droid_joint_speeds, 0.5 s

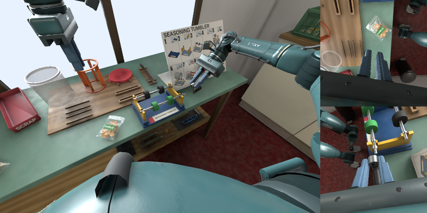R joints 87 52 -96 63 -44 89 -96, 508 -289 123, -21 67 -72, 97 24 -5, 21. L joints 133 23 -121 86 -50 84 -41, 475 114 295, 0 0 -100, -100 1 0, 11. Torso joints 353. Base. Head -15 48. Camera 105 -20 479, 65 -17 -74, -26 -97 0

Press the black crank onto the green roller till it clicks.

[-0.38, -0.17, 0.15, -0.47, 0.38, 0.15, -0.45, 1.00, -0.21, -0.09, 0.10, 0.14, -0.17, -0.17, -0.47, 1.00, 0.000, 0.000, 0.000, 0.000, 0.00, 0.00]
